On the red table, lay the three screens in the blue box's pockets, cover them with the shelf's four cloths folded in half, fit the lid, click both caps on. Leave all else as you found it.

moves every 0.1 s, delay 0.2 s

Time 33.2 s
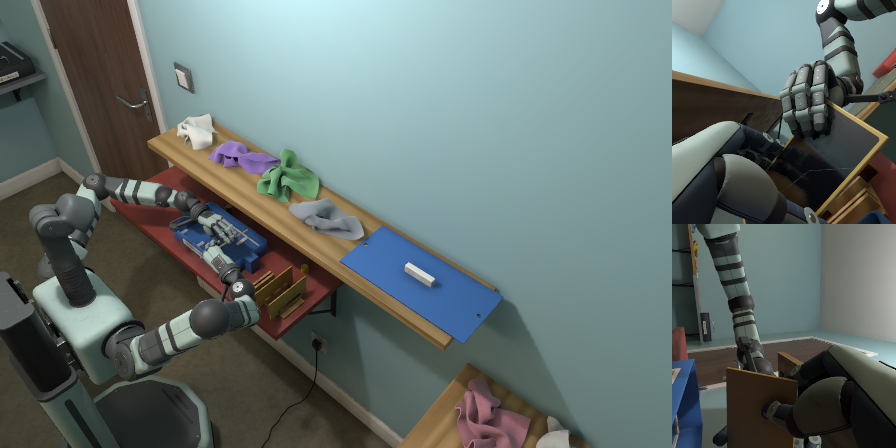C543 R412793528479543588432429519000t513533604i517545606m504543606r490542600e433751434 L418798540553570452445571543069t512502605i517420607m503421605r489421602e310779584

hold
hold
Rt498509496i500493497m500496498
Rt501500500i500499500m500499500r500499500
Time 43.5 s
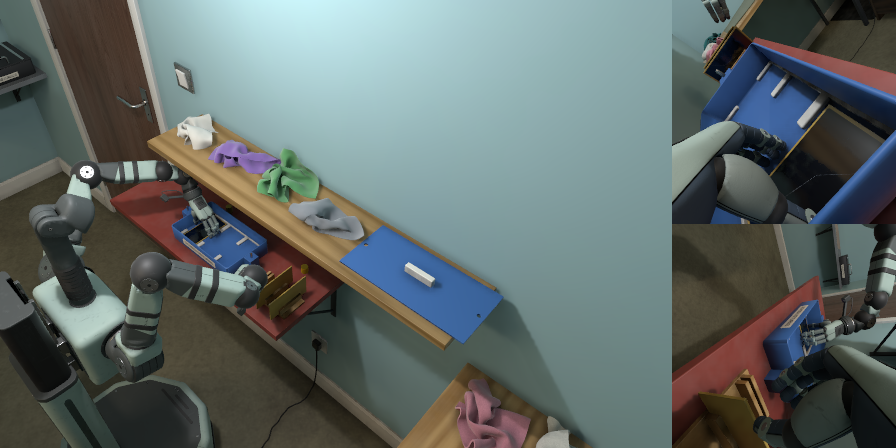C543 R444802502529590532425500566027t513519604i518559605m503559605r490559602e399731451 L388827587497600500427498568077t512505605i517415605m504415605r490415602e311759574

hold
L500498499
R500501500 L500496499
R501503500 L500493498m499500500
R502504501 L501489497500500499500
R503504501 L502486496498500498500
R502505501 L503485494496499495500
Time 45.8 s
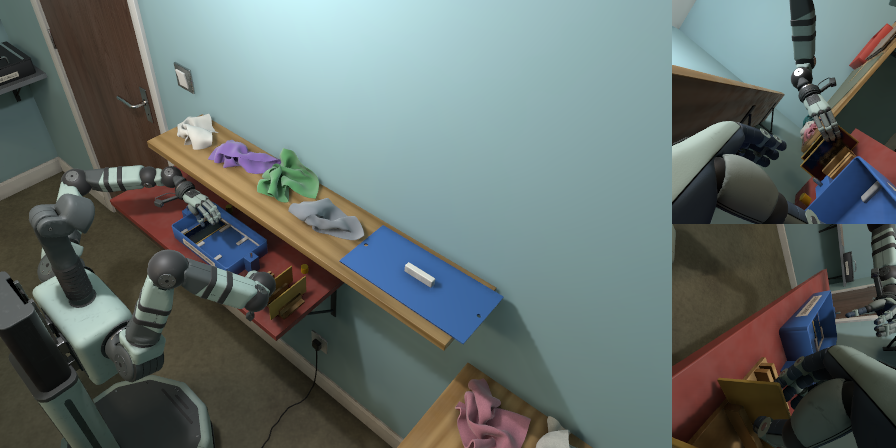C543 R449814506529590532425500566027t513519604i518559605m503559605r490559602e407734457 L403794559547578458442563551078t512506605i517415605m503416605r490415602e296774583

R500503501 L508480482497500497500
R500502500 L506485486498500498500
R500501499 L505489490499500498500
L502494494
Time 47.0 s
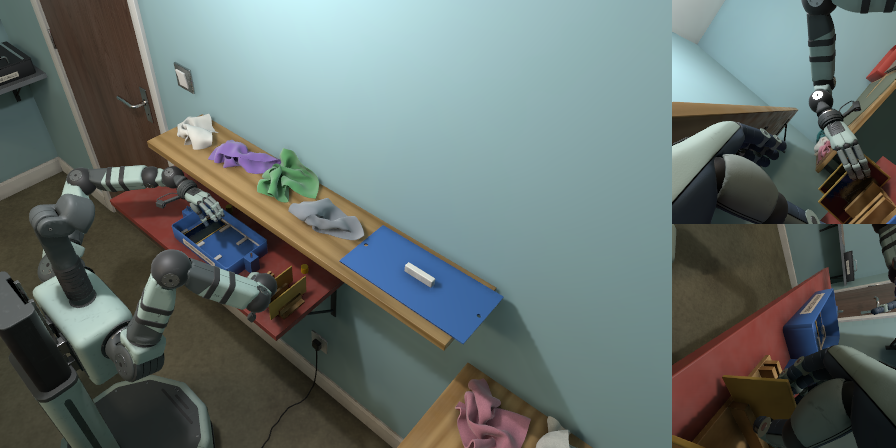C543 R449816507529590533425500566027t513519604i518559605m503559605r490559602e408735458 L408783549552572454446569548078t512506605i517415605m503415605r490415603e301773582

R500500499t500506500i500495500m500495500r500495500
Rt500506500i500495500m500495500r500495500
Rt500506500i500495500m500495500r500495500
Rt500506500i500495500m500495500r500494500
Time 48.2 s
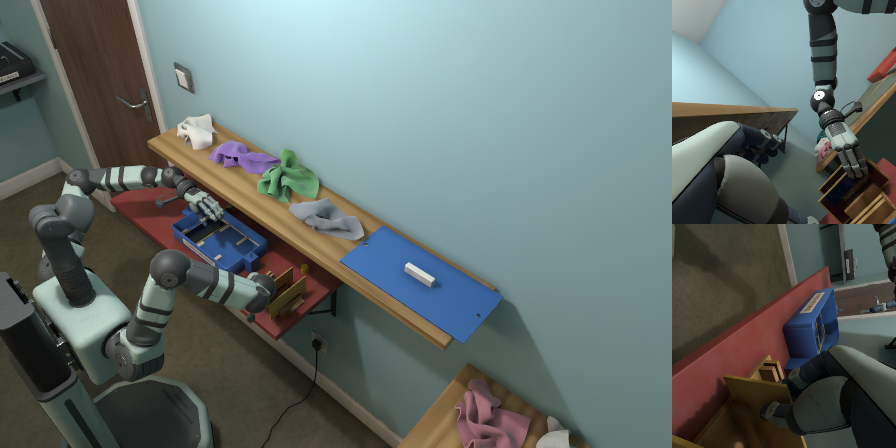C543 R449816507530590533425500566000t513532605i518545606m504545605r489544603e408735458 L408783549552572453446570547081t512510603i517412605m503411605r490410602e300773582

Rm500494498r501495498
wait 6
R499499499
R499498499
R499495499
R499492499
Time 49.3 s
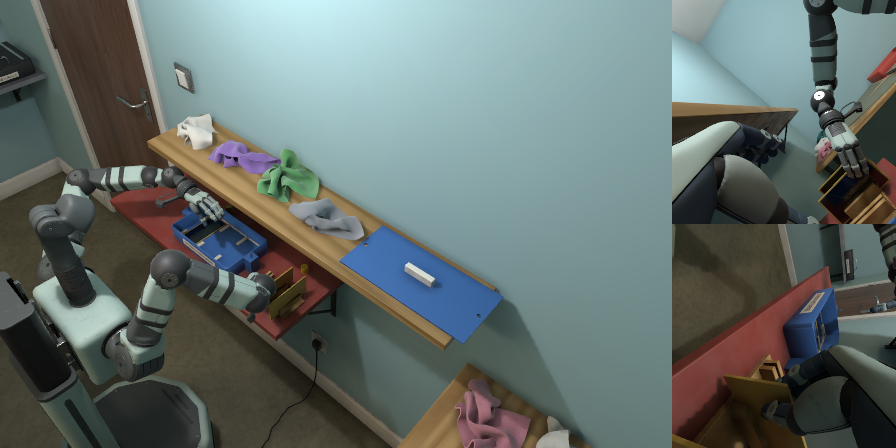C543 R449816507530590533425500566000t513533605i519544606m503544605r489543603e408735458 L408783549552572453446570547081t512510603i517412605m503411605r490410602e300773582

R499490499
R499487499500500501500
R498483500502500502500t503523490r501494497
R496480501503500503500
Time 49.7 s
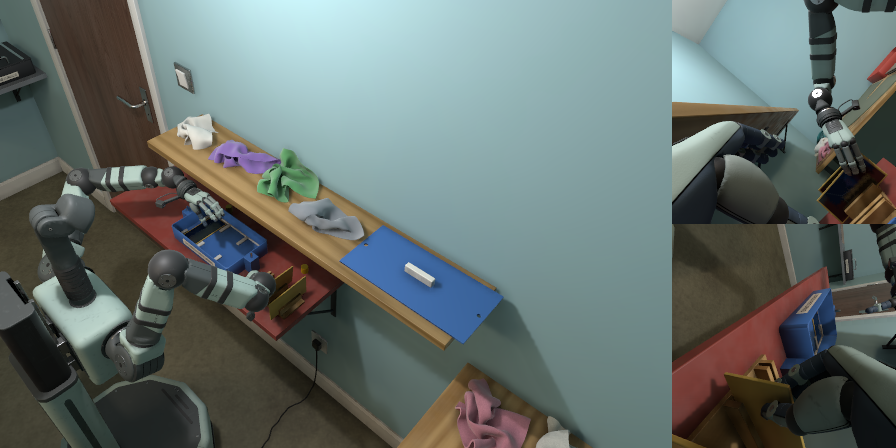C543 R449813507530590533425500566000t513533605i519544606m503544605r489543603e406734457 L408783549552572453446570547081t512510603i517412605m503411605r490410602e300773582

R493479501505500505500
R490478502507500507500t501522490i498487494m501496498r501497498 L500500499
R486479504508500509500
R484483506509500509500 L501501498
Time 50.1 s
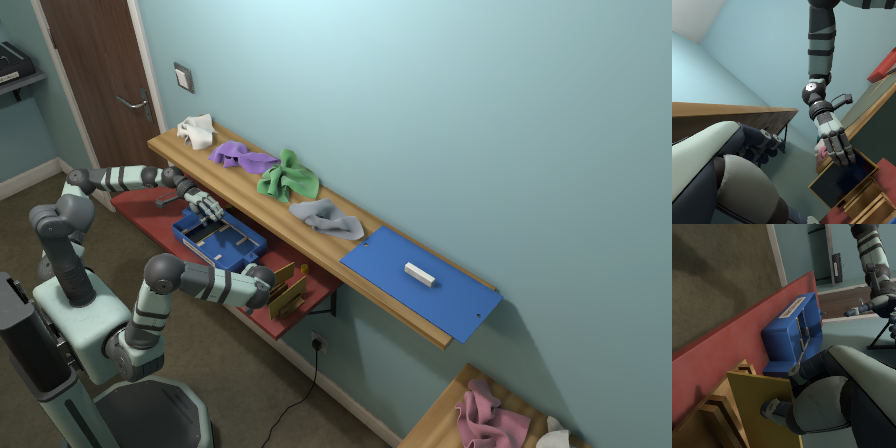C543 R447805507525590537425494566000t514533605i519545606m503544605r489541602e406733451 L408783549552572453446570547081t512510603i517412605m503411605r490410602e300773582

R481487509510499510500 L502503497
R479491512511499510500e509503487 L502504496
R477495514511498509500e510504486 L503505496
R475496515510498509500 L503505496
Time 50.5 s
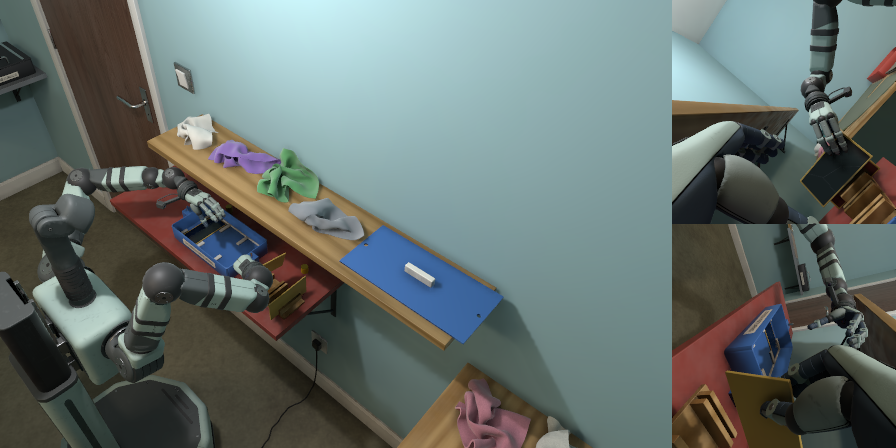C543 R440797511512587548427475564000t514533605i520545606m504544605r490542602e408733444 L409784549552572454446570547081t512510603i517412605m503411605r490410602e301773583

R476497515510498510500i497486493r500498499 L504505496
R476498515511498510500 L504505496
R476498515511499509500e515508494 L504505496
R476498514510499509500e517510493 L503505495
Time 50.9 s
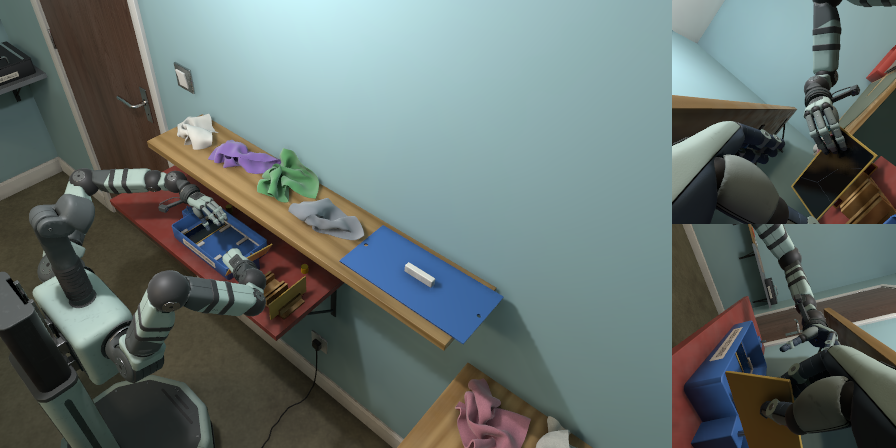C543 R430795518498579561431455556000t514533605i520545606m504544605r490542602e411735441 L410786547552572453446570547081t512510603i517412605m503411605r490410602e303774583

R477498513510498509500r501496498e517510499 L503505495
R479498513509498508500e518511501 L503505496
R482498511507499507500e516511499 L502504498
R487499507505499505500e513509499 L501502498
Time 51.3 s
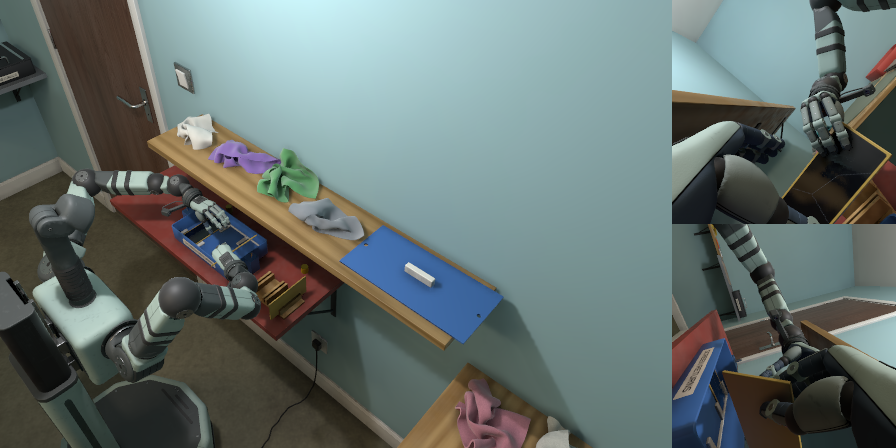C543 R419794524487567573438437547000t514533605i522544605m504544605r489543602e418738439 L412788546552572454446570547081t512510603i517412605m503411605r490410602e305774583

R492499503503499502500i495486493 L500501498
R496499501502500501500
hold
Ri501487494r500499499
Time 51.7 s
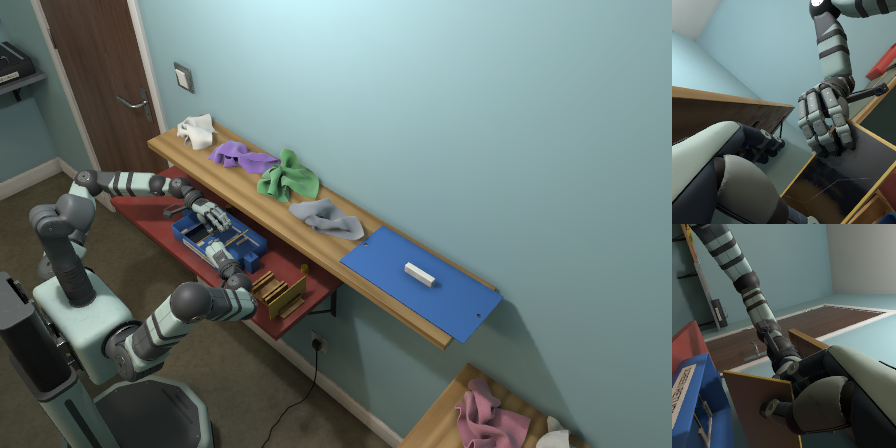C543 R413794528480560577442429541000t514533605i520545605m504544605r490543602e422741438 L413790545552572454446570547081t512510603i517412605m503411605r490410602e306774583

hold
hold
Ri499485493
hold
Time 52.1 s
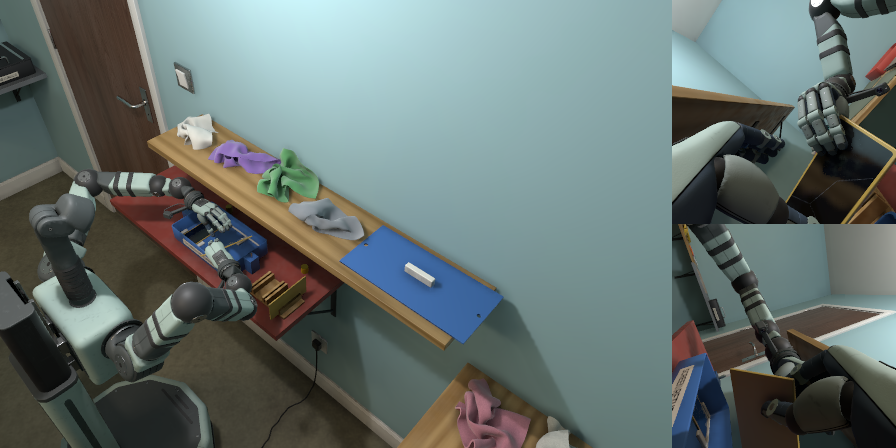C543 R413794529480560578443429540000t514534604i518546605m504544605r490541601e423742439 L413790545552572454446570547081t512510603i517412605m503411605r490410602e306774583

hold
Rt499522490i495485493
hold
Ri494484493r501497499
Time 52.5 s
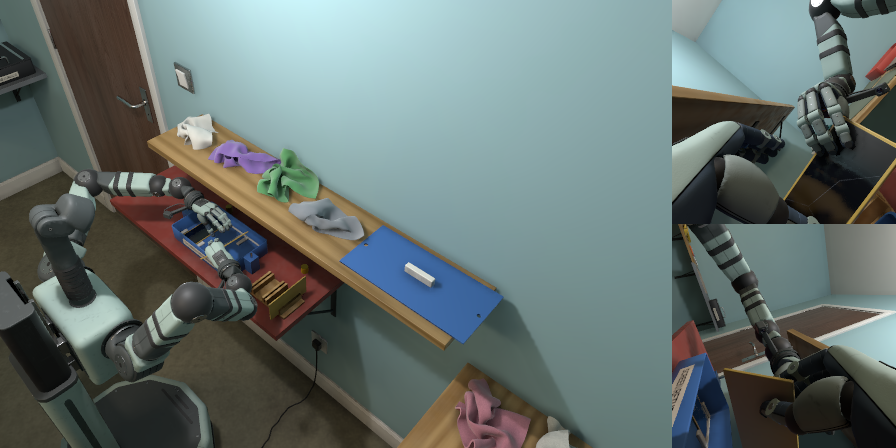C543 R413794529480560578443429540000t515534605i522545605m504544605r489543602e423742439 L413790545552572454446570547081t512510603i517412605m503411605r490410602e306774583

hold
hold
Ri497486493
hold
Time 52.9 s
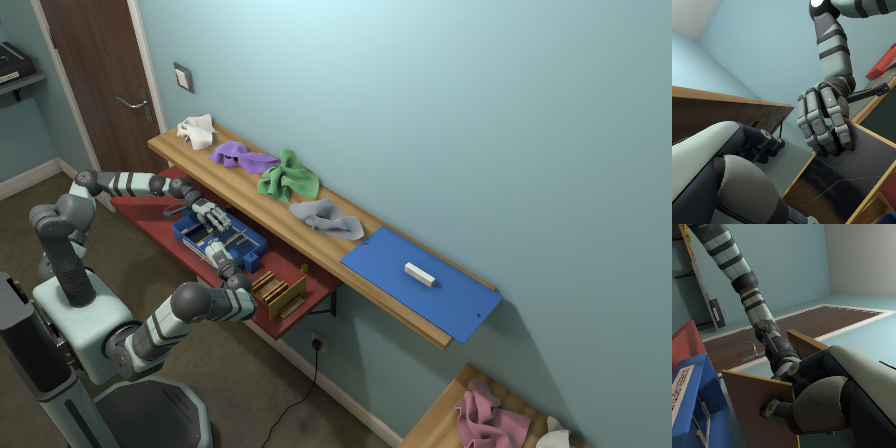C543 R413794529480560578443429540000t514533605i520544605m504544605r490543602e423742438 L413790545552572454446570547081t512510603i517412605m503411605r490410602e306774583

Ri499487494
Ri503488495r500499500
L500500499
Rt502522490i501486494 L501503497500498500500
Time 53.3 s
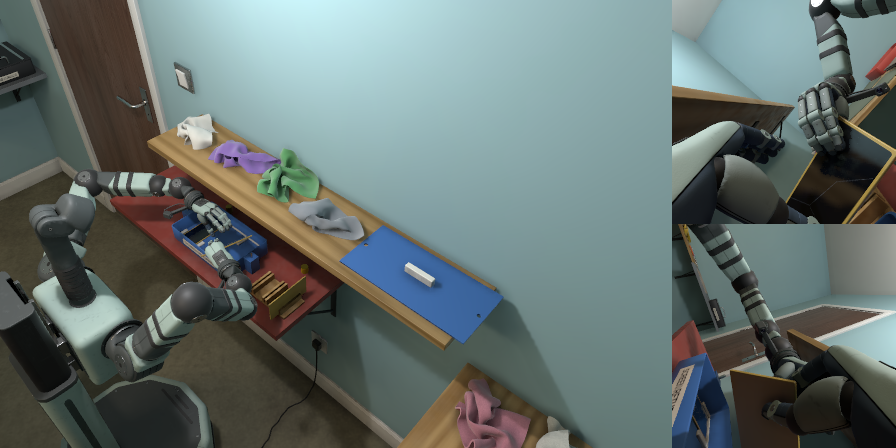C543 R413794529480560578443429540000t512534605i514545605m504544605r490541601e423742439 L413790545552572454446570547081t512510603i517412605m503411605r490410602e306774583

Ri498485493r500497499 L502506495499497501500
L503508494498496502500
Ri495484492r501495498 L505510493497495502500
L504510493498495502500
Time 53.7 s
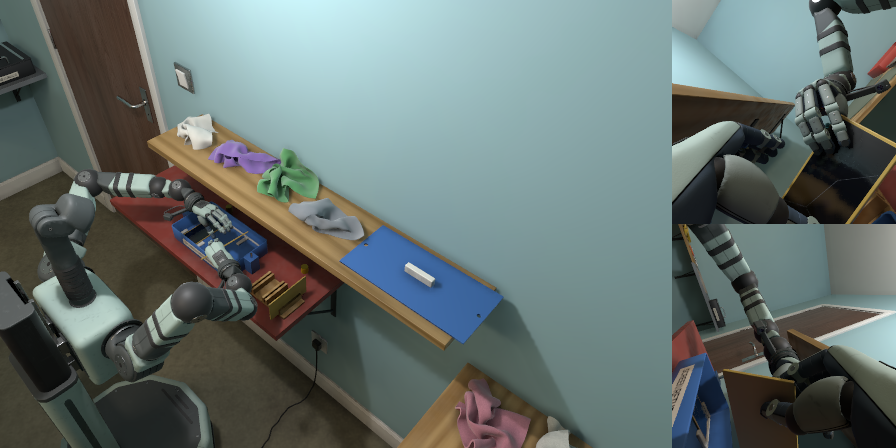C543 R413794529480560578443429540000t514533605i521545605m504544605r490543603e423742439 L414791544553572454445570546081t512510603i517412605m503411605r490410602e306775583

L503507494498496502500
Ri499486493r500497499 L502504496
L501502498
hold
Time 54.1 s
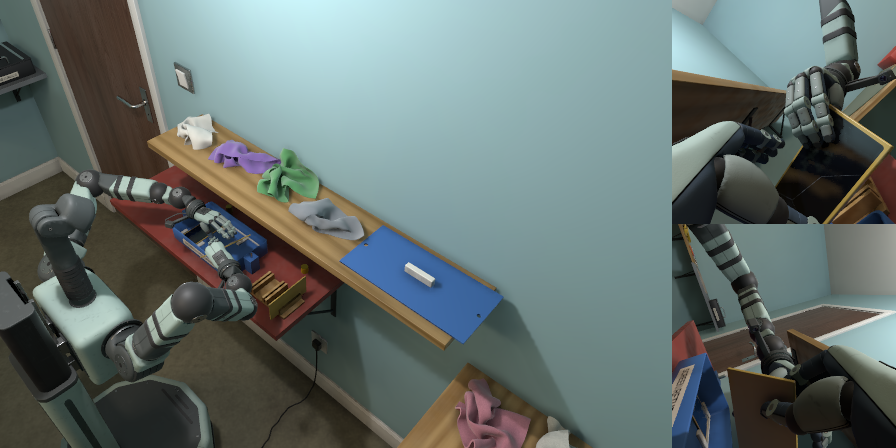C543 R413794529480560578443429540000t514533605i517545605m504544605r490541602e423742439 L416796542553572455439569539081t512510603i517412605m503411605r490410602e307775583

Rt500522490i496484493 L499500499500499500500
Ri496484492r501496498
hold
Ri498485493
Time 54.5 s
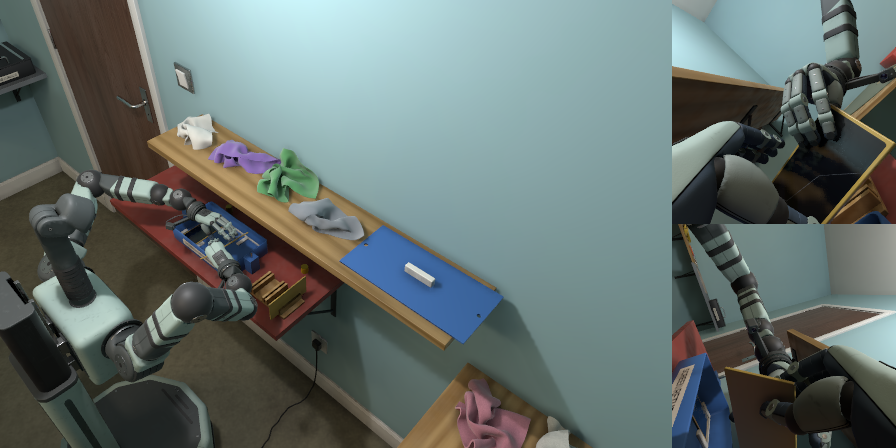C543 R413794529480560578443429540000t514533605i521545605m504544605r490542603e423742439 L417796541553572456439569538081t512510603i517412605m503411605r490410602e307775583

Rt500522490i501487495r500498499
hold
Ri502486494m500497499r500501500
Ri499484492r500499499
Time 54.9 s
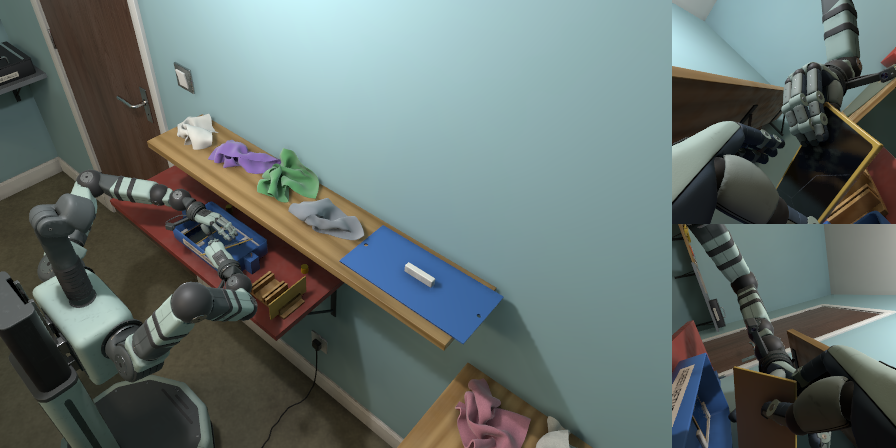C543 R413794529480560578443429540000t513534605i514546605m504543605r490539601e423742439 L417796541554572456439569538081t512510603i517412605m503411605r490410602e307775583

hold
hold
hold
hold
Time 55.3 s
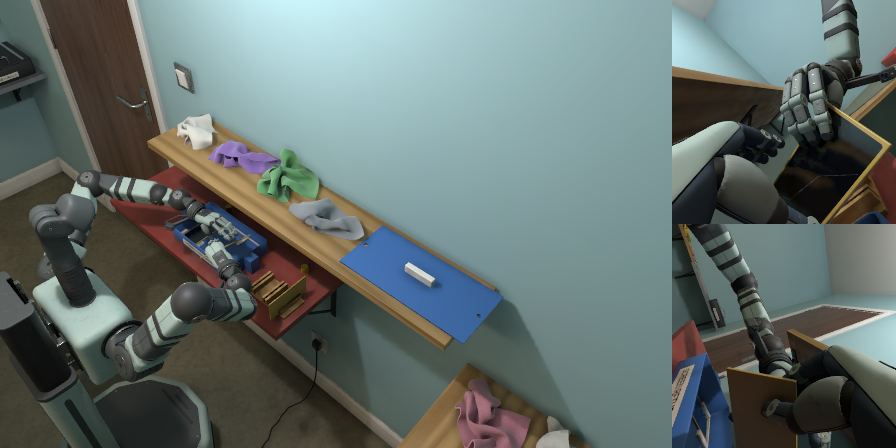C543 R413794529480560578443429540000t514534605i519545605m504544605r490542602e423742439 L417796541554572456439569538081t512510603i517412605m503411605r490410602e307775583

hold
hold
Ri497484493m500496498r501496498
hold
hold
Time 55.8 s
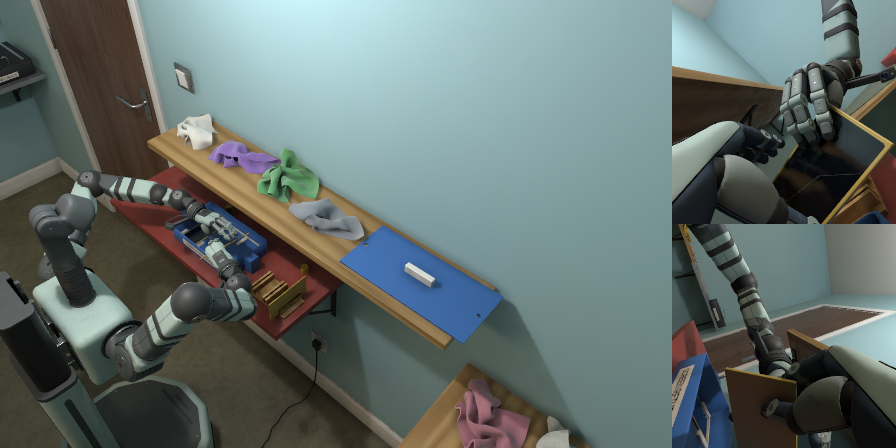C543 R413794529480560578443429540000t514534605i519545605m504544605r489542602e423742439 L417796541554572456439569538081t512510603i517412605m503411605r490410602e307775583

Ri500485493
hold
hold
Ri501486494r500499500
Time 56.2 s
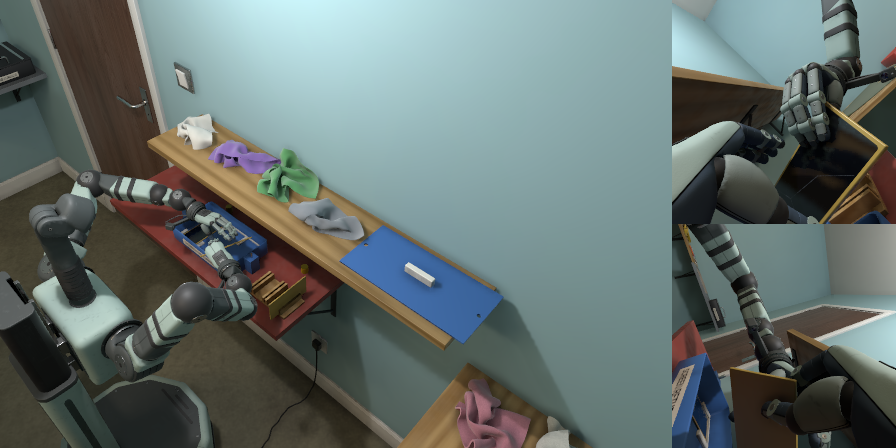C543 R413794529480560578443429540000t513534605i515546606m504544605r490541601e423742439 L417796541554572456439569538081t512510603i517412605m503411605r490410602e307775583

hold
hold
hold
hold
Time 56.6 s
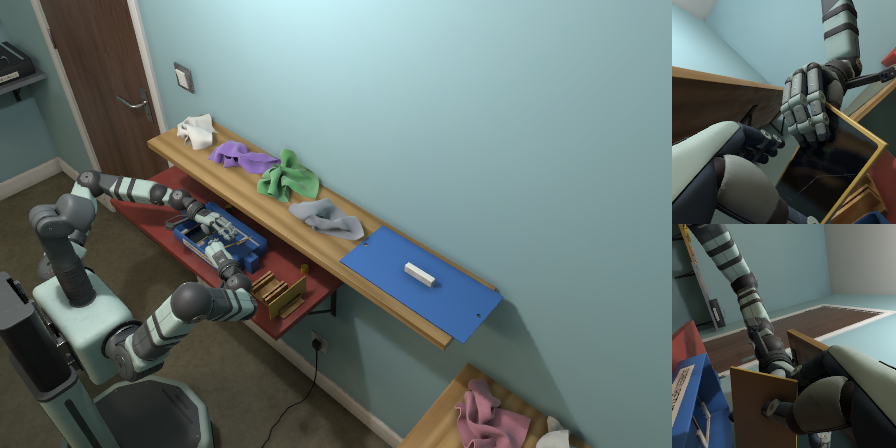C543 R413794529480560578443429540000t513534605i516546606m504544605r490541602e423742439 L417796541554572456439569538081t512510603i517412605m503411605r490410602e307775583

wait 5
Rt499521490i501485493r501498499
hold
hold
hold
hold
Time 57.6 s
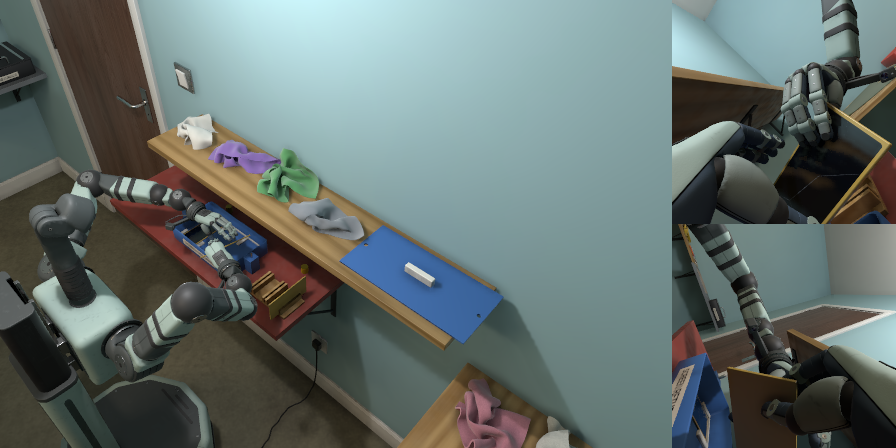C543 R413794529480560578443429540000t513534605i519545605m504544605r490542602e423742439 L417796541554572456439569538081t512510603i517412605m503411605r490410602e307775583

hold
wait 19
Rt500522490i498485493
hold
hold
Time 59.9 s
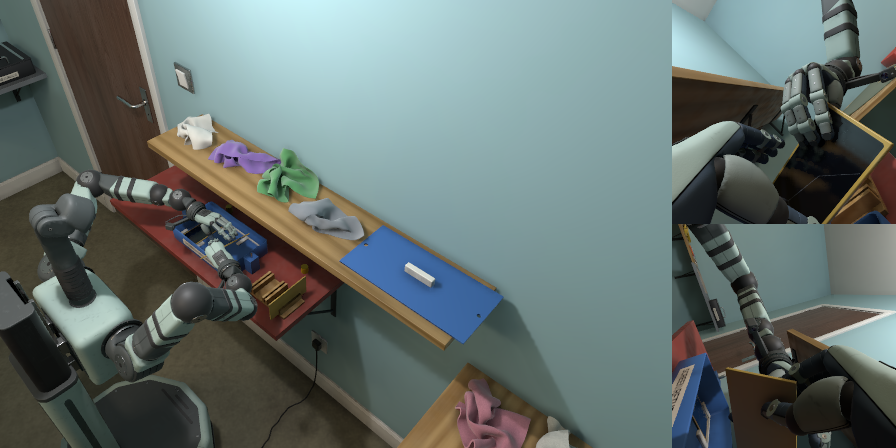C543 R413794529480560578443429540000t513533605i519545605m504544605r490542602e423742439 L417796541554572456439569538081t512510603i517412605m503411605r490410602e307775583

Ri503487495m500496498r500499499
hold
Ri502486494
Ri500484493
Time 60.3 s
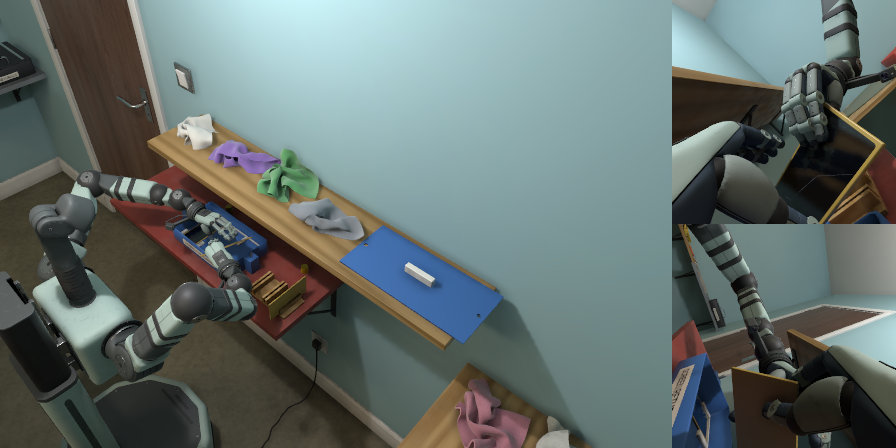C543 R413794529480560578443429540000t512534604i514546605m504544605r490541602e423742439 L417796541554572456439569538081t512510603i517412605m503411605r490410602e307775583

hold
hold
hold
hold
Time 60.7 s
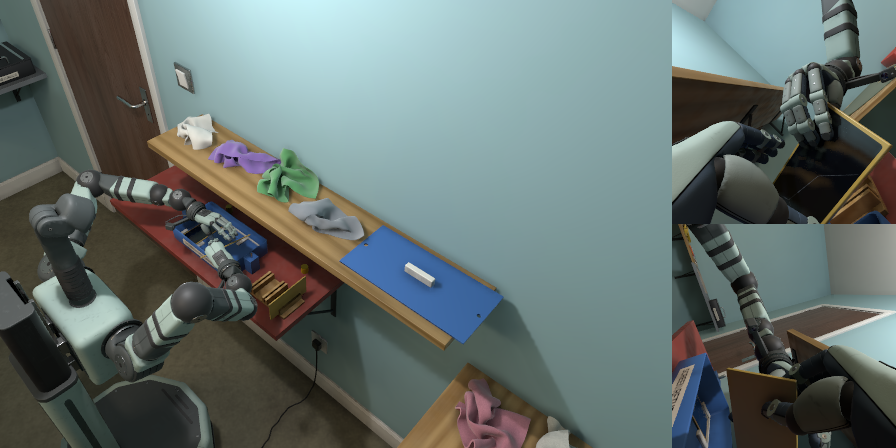C543 R413794529480560578443429540000t514534605i521545606m504544605r490543602e423742439 L417796541554572456439569538081t512510603i517412605m503411605r490410602e307775583

hold
Ri494486493
hold
hold
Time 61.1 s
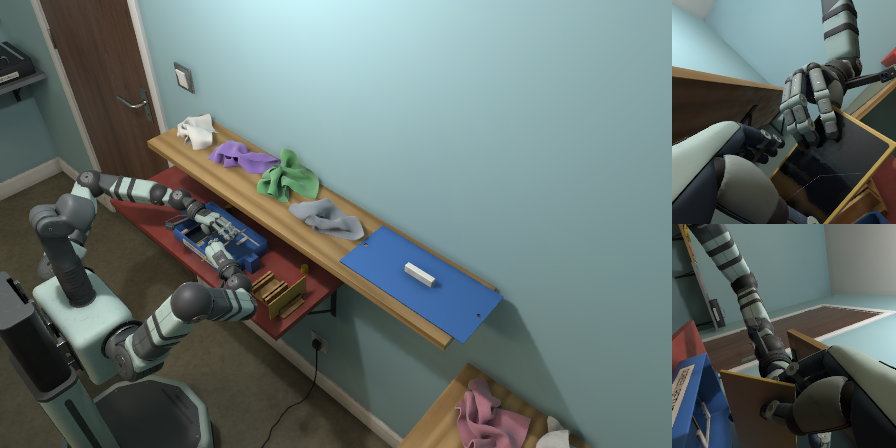C543 R413794529480560578443429540000t514532605i522543605m504544605r490544603e423742439 L417796541554572456439569538081t512510603i517412605m503411605r490410602e307775583

Rt501523490i498486493
hold
hold
hold
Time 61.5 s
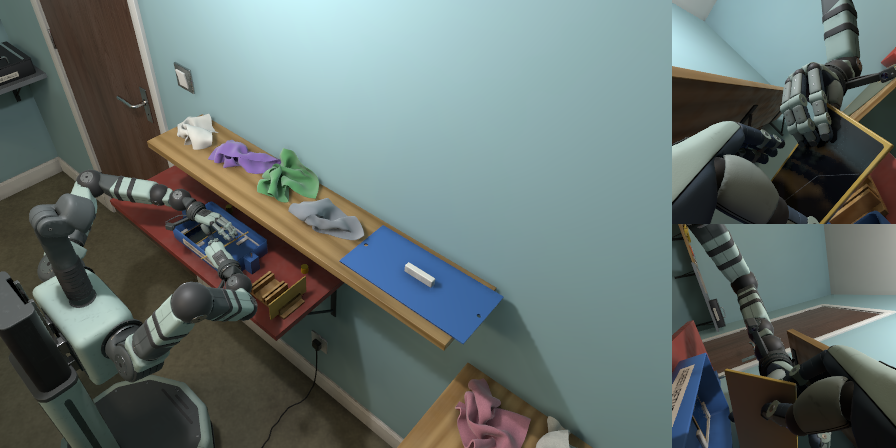C543 R413794529480560578443429540000t513533605i517545605m504544605r490543602e423742439 L417796541554572456439569538081t512510603i517412605m503411605r490410602e307775583

hold
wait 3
L500500499499501500500
L502503498497503501500
L503506498495504502500
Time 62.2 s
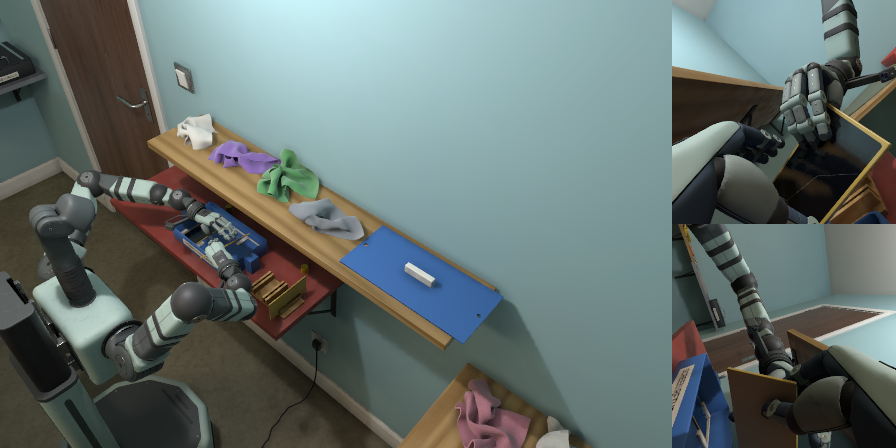C543 R413794529480560578443429540000t513534605i517545605m504544605r490542602e423742439 L417796541554572456439569538081t512510603i517412605m503411605r490410602e307775583

L504507497494504503500
L504506497494504503500
L502504497496503502500
L500502499498501501500
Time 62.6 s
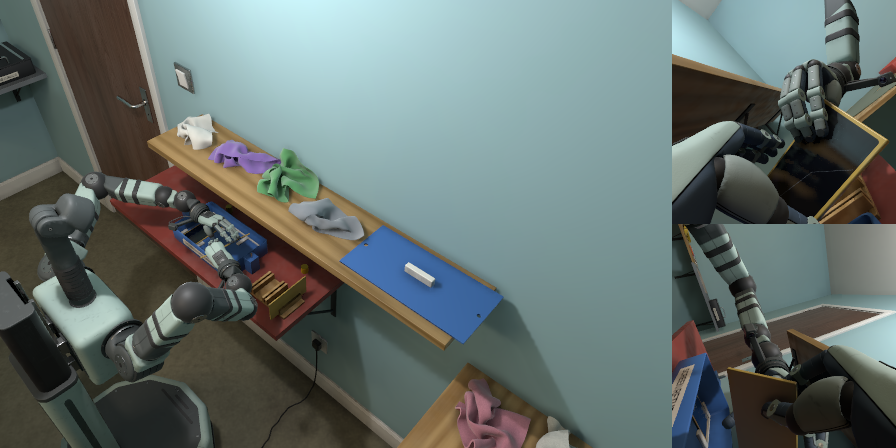C543 R413794529480560578443429540000t513534605i517545605m504544605r490542602e423742439 L418799540549570448438570536081t512510603i517412605m503411605r490410602e310778584

hold
hold
hold
hold
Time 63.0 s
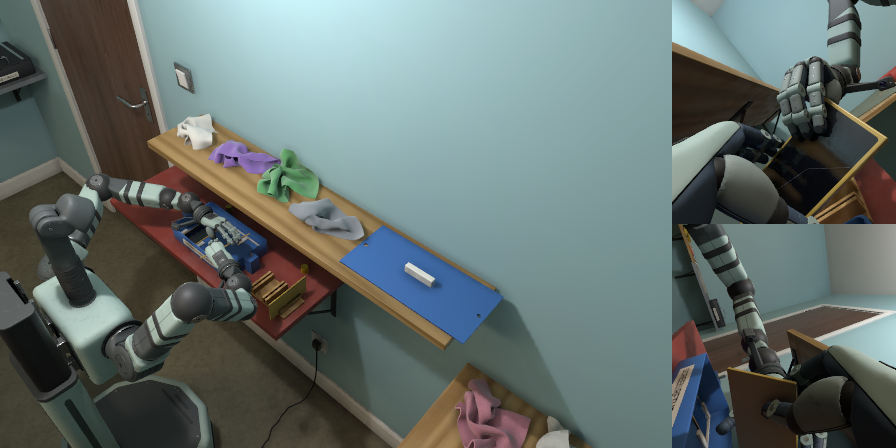C543 R413794529480560578443429540000t513534605i517545605m504544605r490542602e423742438 L419800540546569444438570535081t512510603i517412605m503411605r490410602e312780584

hold
hold
hold
hold
hold
hold
hold
hold
hold
hold
Rt501521490r500499499
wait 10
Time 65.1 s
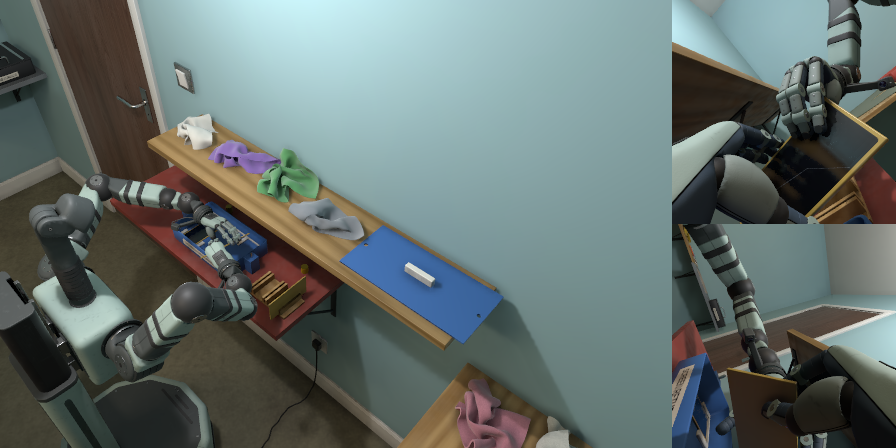C543 R413794529480560578443429540000t513534604i517545605m504544605r490543602e423742439 L419800540546569444438570535081t512510603i517412605m503411605r490410602e312780584

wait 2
Lt500494501i500501500m500501500r500501500
L500500499t500491501i500505501m500504500r500504500
Lt500491501i500507501m500508500r500508500
L499500499t500493500i500506500m500510500r500510500
Lt500497501i501495499m500499500r500504500
Rt500521491m500495497r500500501 Lt500491501i500498499m500498500
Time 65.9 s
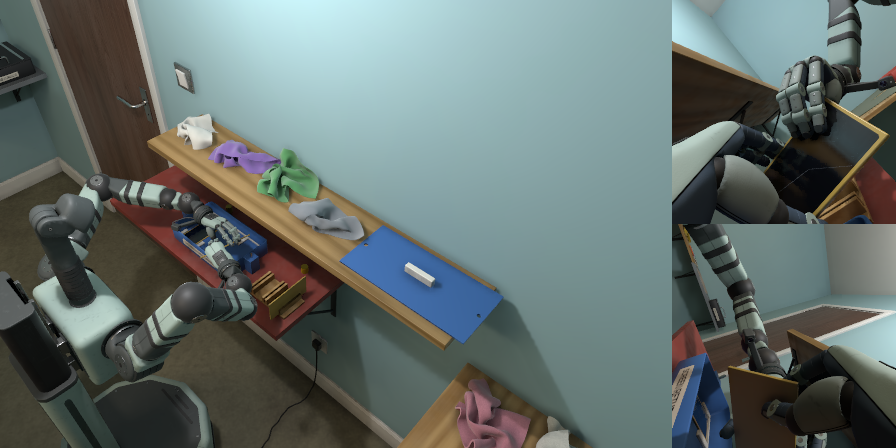C543 R413794529480560578443429540000t513534604i517545605m504544605r490543602e423742439 L419800540546569444438570535073t513503604i517419606m503416605r490416603e313780584

Lt500484501i500503500m500499500
Lt501482501i500508502m500504501
Rt501521491m500496498r500497498
Lt502483500i500510502m500504500r500503500
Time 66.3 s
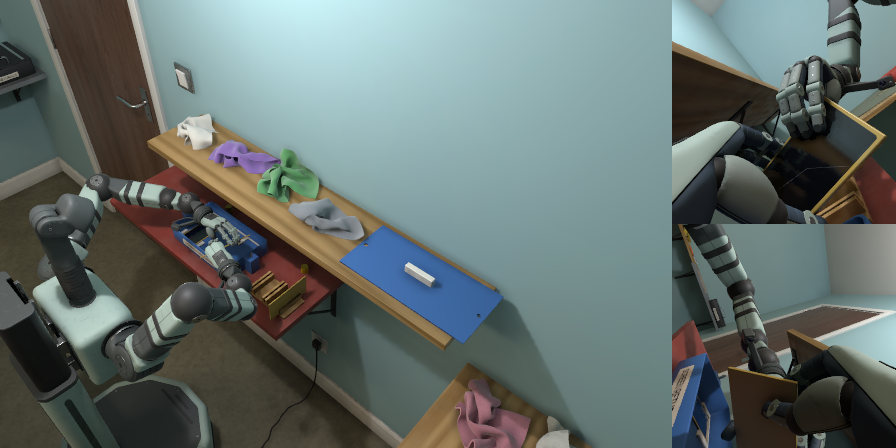C543 R413794529480560578443429540000t513534605i517545605m503544605r490543603e423742438 L419800540546569444438570535070t512499605i517417606m503417605r490418603e313780584

Li499511502
Lt503484500
Lr500503500
hold
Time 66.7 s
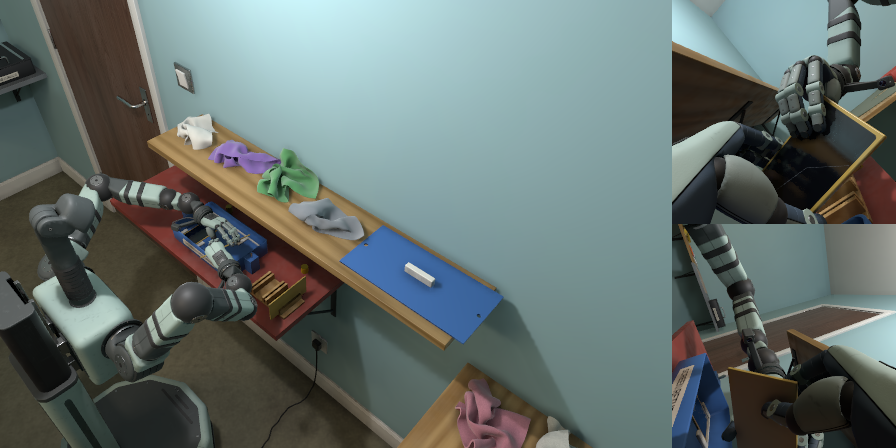C543 R413794528480560578443429540000t513534605i517545605m503544605r489542602e423742438 L419800540546569444438570535067t512498605i517417606m503420606r490419602e312780584

hold
Rt500511496i500492497m501498499r500499500
Rt501500500i500499500m500499500r500499500
Rt500499500i500501500m500501500r500501500
hold
Rt500500499i500501500m500501500r500502500
Rt500499500i500501500m500502500r500502500
Rt500496500i500505500m500505500r500506500
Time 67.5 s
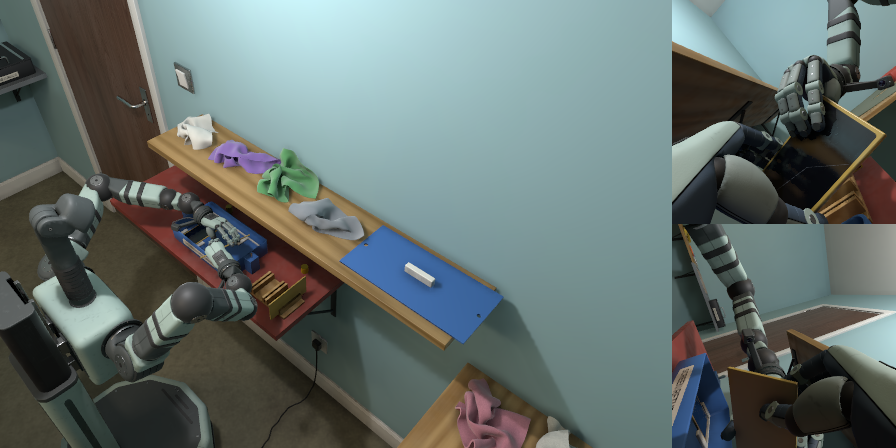C543 R413794528480560578443429540002t513531605i517547606m503545605r489543602e423741438 L419800540546569444438570535067t513499605i517418606m503420606r490419602e313780584

Rt499491500i500508500m500509500r500510500 Lt500483500r500504500
Rt499490500i500510500m500511500r500513500
Rt500492500m500509500r500511500
Ri501504500
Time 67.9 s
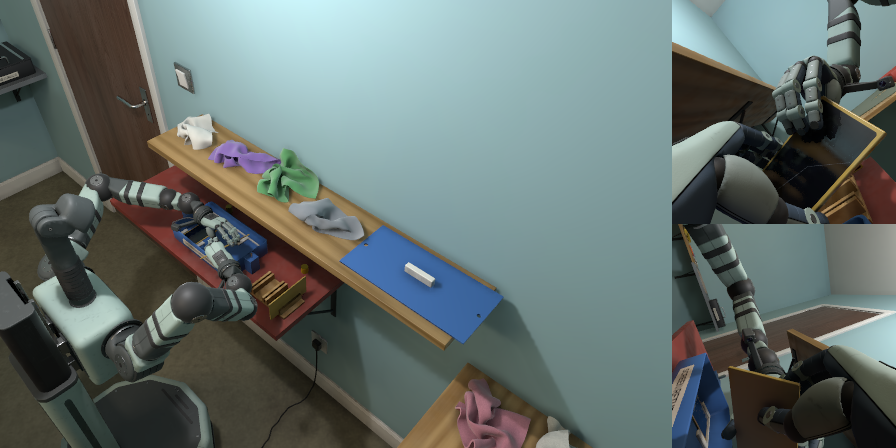C543 R413794529480560578443429540014t513526605i517553606m503551605r489550602e423742438 L419800539546569444438570535067t514499605i517418606m503420606r490420602e313780584

Rm501502500
Rm501501500 Lt498483500i500510502m501501500
hold
hold
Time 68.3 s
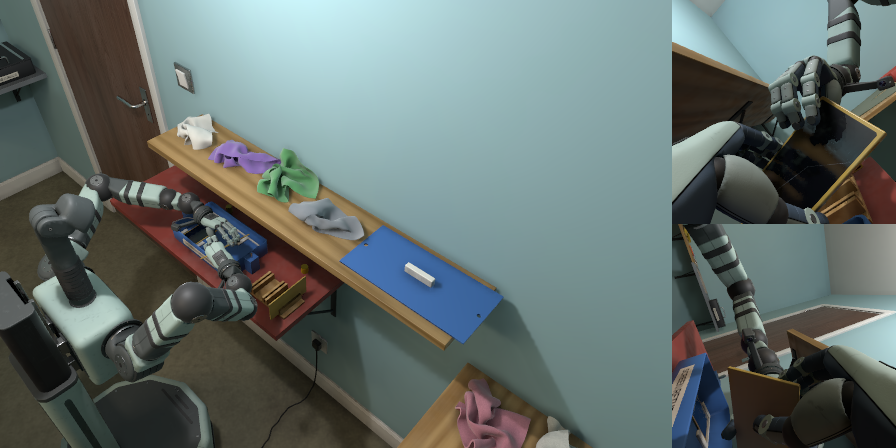C543 R413794529480560578443429540026t513520605i518558606m503558605r489559602e423742438 L419800539546569444438570535067t514499605i517418606m503420606r490420602e313780584

hold
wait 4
Lt501483500m500502500r500504501
hold
hold
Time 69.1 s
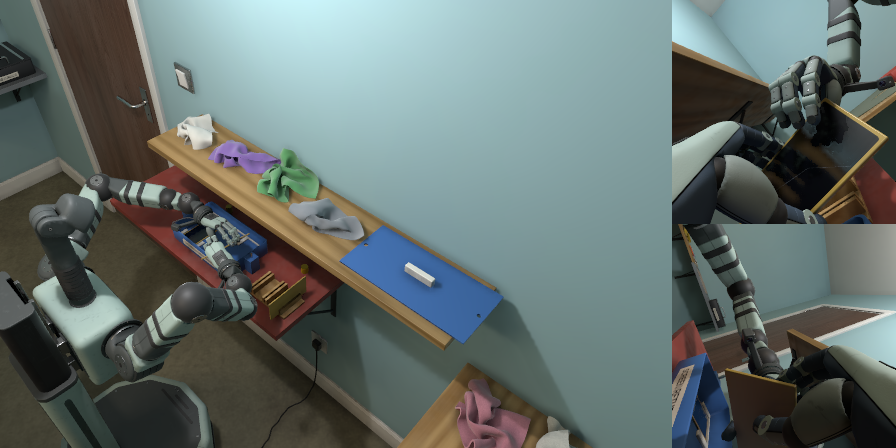C543 R413794529480560578443429540026t513520605i518559606m504559605r489559602e423742438 L419800540546569444438570535068t512499605i517418606m504420606r490420602e313780584

R499499499
R499498498
R500496495
R501493491
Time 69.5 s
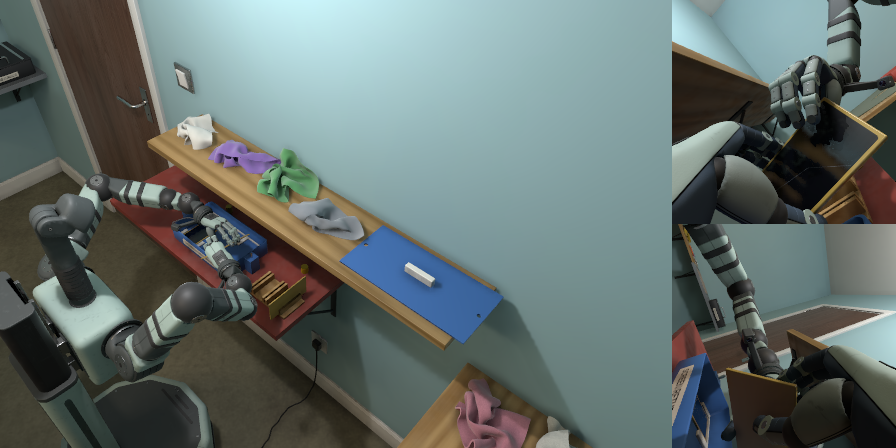C543 R413794528480560578443429540026t513520605i518559606m504559605r489559602e423741438 L419800540546569444438570535068t512499605i517418606m503420606r490420602e313780584

R503490486
R504487483 L499499500
R506487481499500499500 L498500502501500500500
R508489480497500497500e486492491 L498501504503500500500
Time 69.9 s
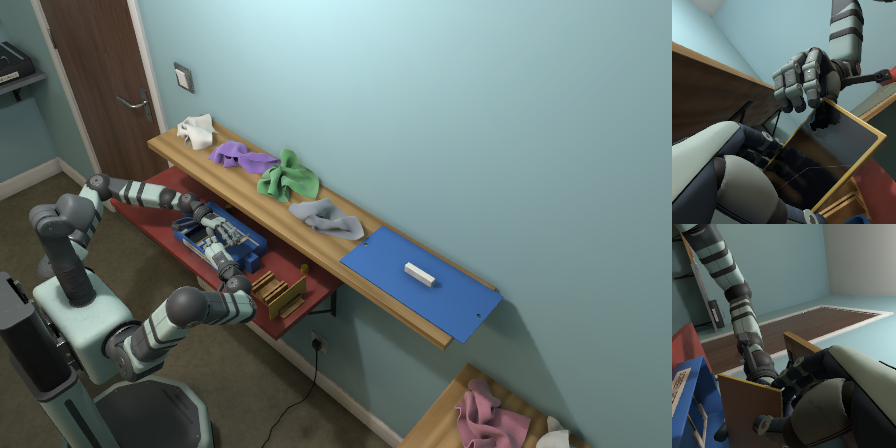C543 R414790524480560578443429540026t513520605i518559606m504559605r489559602e421741434 L419800540546569444438570535068t512499605i517418606m503420606r490420602e313780584

R512493480495500495500e480487509 L497502508506500501500
R514498481493501494500e480487519 L496503512508501502500
R516501482492501492500e484490518 L495503516509502503500
R519503482491501491500e489493514 L495504516510502503500
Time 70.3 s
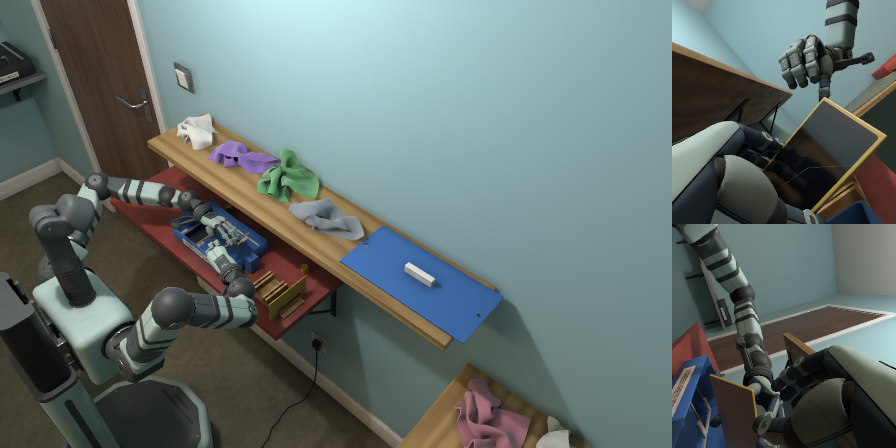C543 R419787515484565575439434544026t513520605i518559606m504559605r489559602e415737431 L418801542545573448437567539068t512499605i517418606m503420606r490420602e312779584

R520505482490501490500e492495510 L495505516511501503500
R520506483490501490500e495497507 L495506516511501503500
R519506484490501491500e497498506 L495505516510502503500t502484500m499501500r501503500
R519507485491501491500 L494505515509502504500
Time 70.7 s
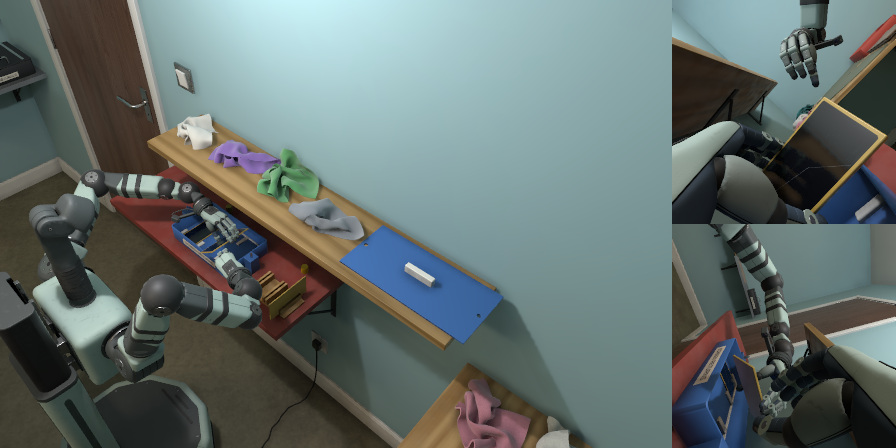C543 R428789508495576565432450553026t513520605i518559606m504559605r489559602e408733437 L416804550541582459435557551068t512499605i517418606m503420606r490420602e311774582

R520508486491501491500 L494506515508501504500
R520509487491501491500e501501499 L494506514506500504500
R520510489492501492500e503502496 L494506513505500505500
R520510489492501492500e503502498 L493506512505500505500
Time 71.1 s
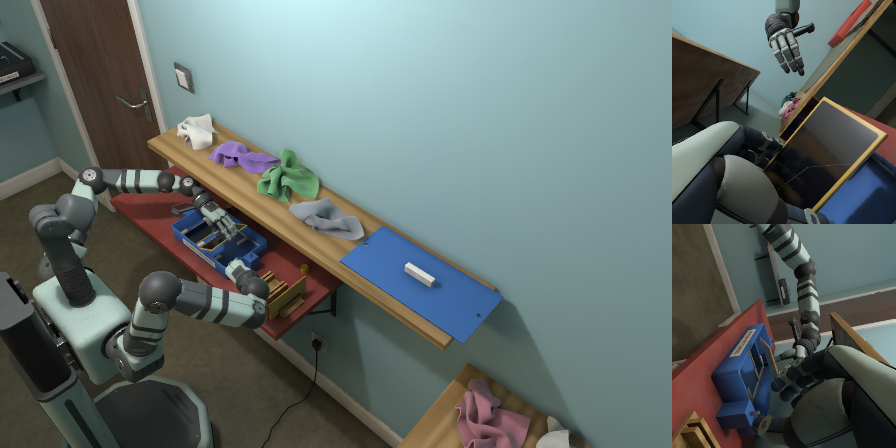C543 R438793501507584554427468560026t513520605i518559606m504559605r489559602e407732438 L414807557535588469434547558068t514499605i517418606m503420606r490420602e311770580

R521510489492501492500e503501505 L493506512505500505500
R520510490492501492500e502500510 L493507513505500505500t499484500
R519510491492501492500e502500512 L494506513505500505500
R517508491493501493500 L494505511504500505500
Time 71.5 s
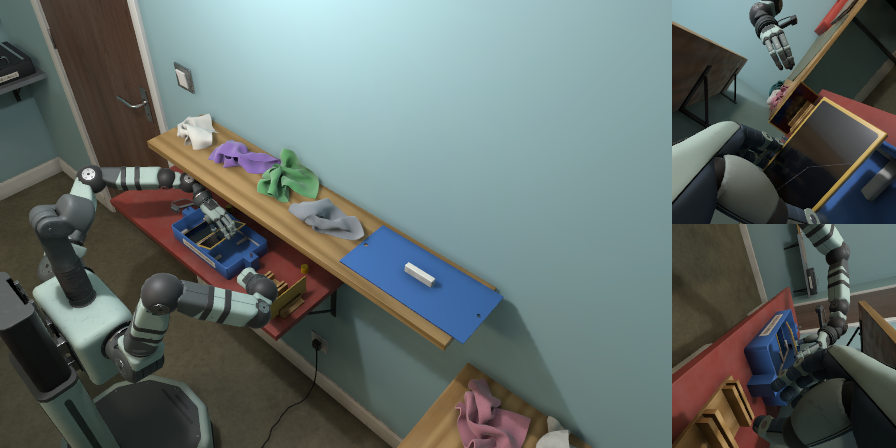C543 R448798496518588543425484564026t513520605i518559606m504559605r489559602e408733438 L411810563528593475431537562068t514499605i517418606m503420606r490420602e311767579

R513506493494501494500 L495504507503500504500
R509505495496501496500 L497502505503500502500
R504503497498501498500 L498501503
R501501498499500499500 L498500501
